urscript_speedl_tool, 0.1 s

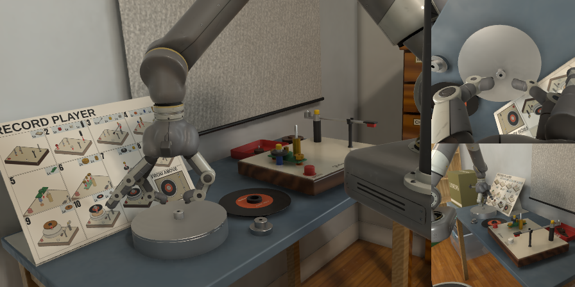R -111 314 796, -4 100 0, -100 -4 4, 32, tips 0 -29 158, 30 125 157, 0 27 160, -30 123 159. Base. Camera 390, -2 24 97, 100 9 0

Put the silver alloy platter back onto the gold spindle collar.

speedl(in_tool([0.013, 0.002, 0.080, 0.00, 0.00, 0.00]), a=5)
rq_move(201)
set_thumb([0.000, 0.000, 0.000])
set_index([0.000, 0.000, 0.000])
set_middle([0.000, 0.000, 0.000])
set_ring([0.000, 0.000, 0.000])
set_base([0.000, 0.000, 0.00])
